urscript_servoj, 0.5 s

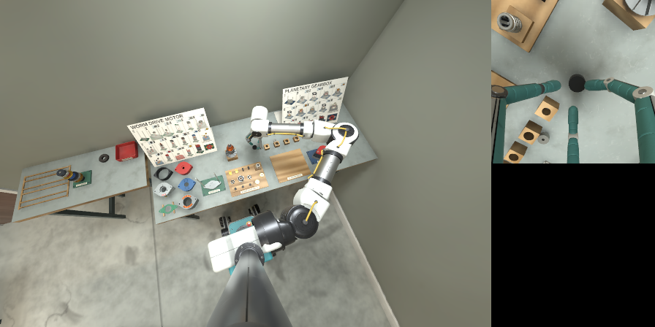R joints 100 57 -105 119 89 -81 60, 530 -251 69, 0 0 -100, 100 3 0, 40, tips 0 -27 199, 22 13 199, -22 13 199. Torso joints 314. Base. Camera 85 -27 1013, 34 -12 -93, -33 -94 0
servoj([1.7537, 0.9930, -1.8278, 2.0778, 1.5466, -1.4093, 1.0475])
rq_move(197)
set_thumb([0.000, -0.027, 0.199])
set_index([0.022, 0.013, 0.199])
set_middle([-0.022, 0.013, 0.199])
set_torso([0.314])
set_base([0.000, 0.000, 0.0000])

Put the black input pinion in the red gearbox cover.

servoj([1.7385, 0.9717, -1.8282, 2.0648, 1.5373, -1.3972, 1.0537])
rq_move(195)
set_index([0.023, 0.013, 0.199])
set_middle([-0.023, 0.014, 0.199])
set_base([0.000, 0.000, 0.0003])
